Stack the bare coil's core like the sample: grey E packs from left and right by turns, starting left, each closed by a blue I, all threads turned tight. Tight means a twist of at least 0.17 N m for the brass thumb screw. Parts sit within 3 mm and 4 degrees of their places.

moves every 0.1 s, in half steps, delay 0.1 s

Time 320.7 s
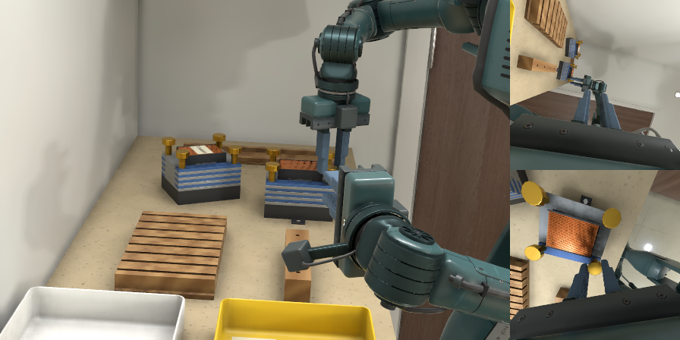C518 R538615597500600500589500545024e559559670 L529583487476499597500400499017e614600443

R500502500500534500500
R500502500500516500500
R500500500500504500500
Re497492501
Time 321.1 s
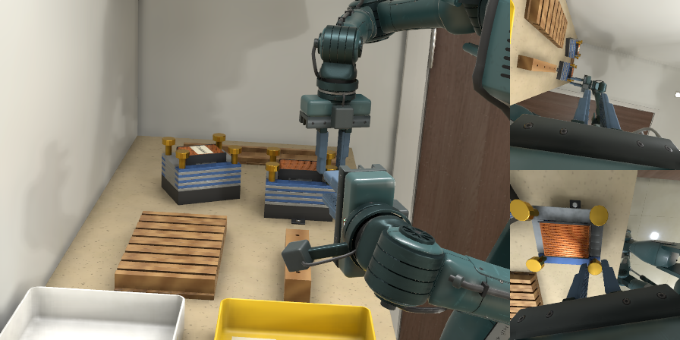C518 R538615597500600500597500526024e559559670 L529582487476499597500400499017e614600443

hold
hold
R500500500500500500510
hold
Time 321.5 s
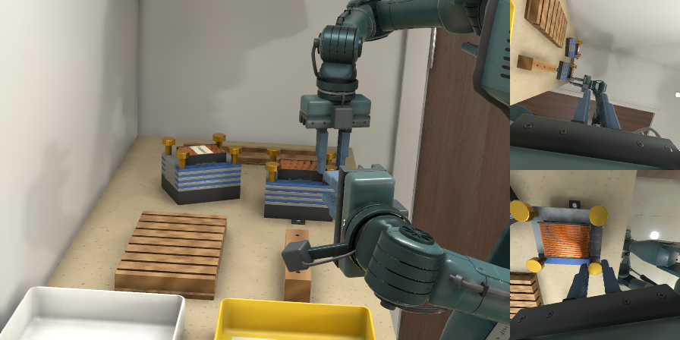C518 R538615597500600500597500525024e559559670 L529583487476499597500400499017e614600443

hold
hold
R500500500500498500500
R500494500500486500500
R500484500500468500500
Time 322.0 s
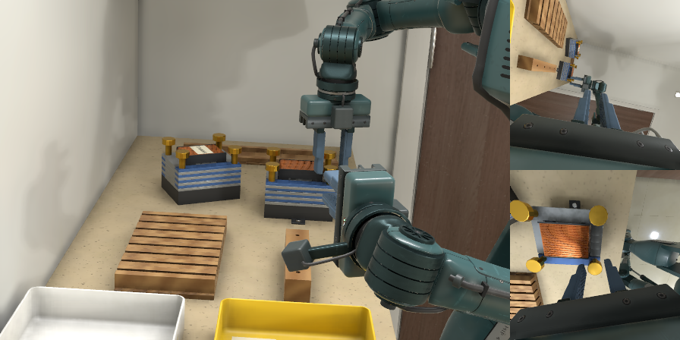C518 R538615597500600500596500527034e559558670 L529582487476499597500400499017e614600443

R501476503500440500500
R501472507500414500500
R499478511499396502500
R501488514500388500500
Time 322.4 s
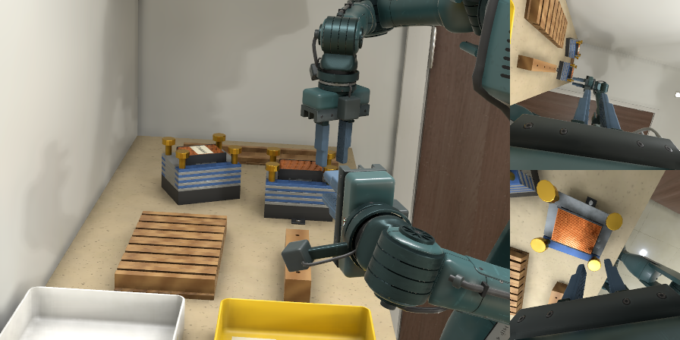C518 R538610598500600500571500570034e560556671 L529582487476499597500400499017e614600443

R502496517500384500500
R501500519500382500500
R500500521500382500500
R501500519500382500500e516484512
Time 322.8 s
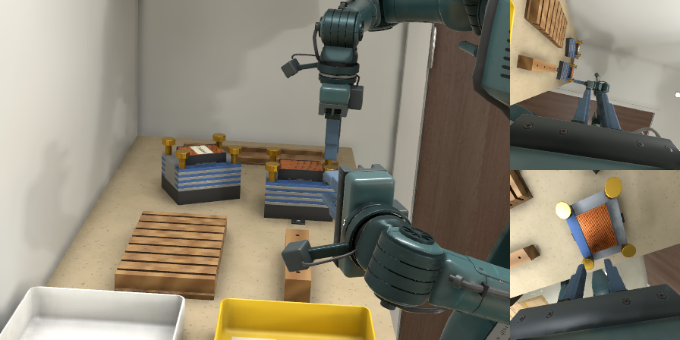C518 R538609602500600500493500600034e564553674 L529582487476499597500400499017e614600443

R501500519500382500500e516482512
R499500518500382500500
R499498518500382500500
R500500521500382500500
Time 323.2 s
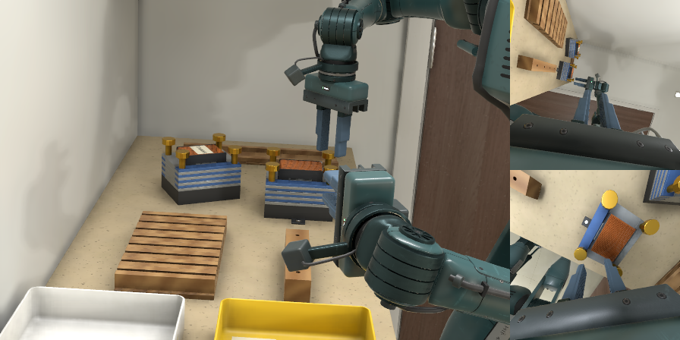C518 R538609606500600500427500568034e566551675 L529582487476499597500400499017e614600443

R500500521500382500500
R501500519499382502500
R501498519499380502500
R501498519500382500500
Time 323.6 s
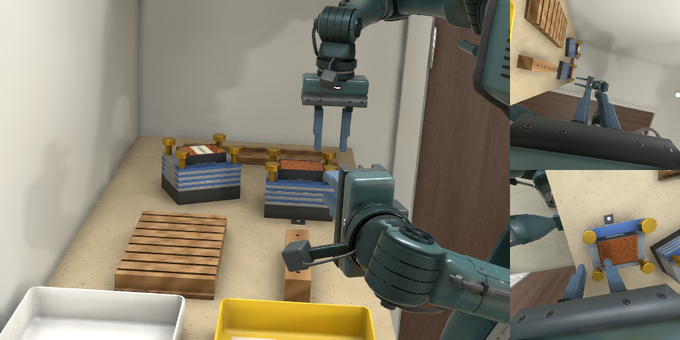C518 R538609610500600500403500478034e572549678 L529583487476499597500400499017e614600443

R501500519500382500500
R501500519500384500500
R501500519502382501500
R501500519499382502500
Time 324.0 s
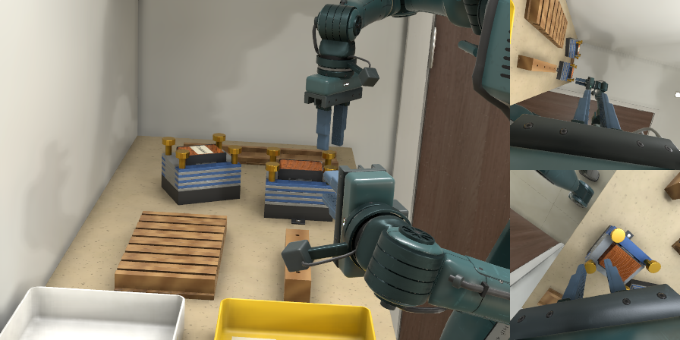C518 R539609614501600500445500417034e575547679 L529583487476499597500400499017e614600443

R500506516499386502500
R499514511500390500500
R500522504500394500500
R500524500500402500500
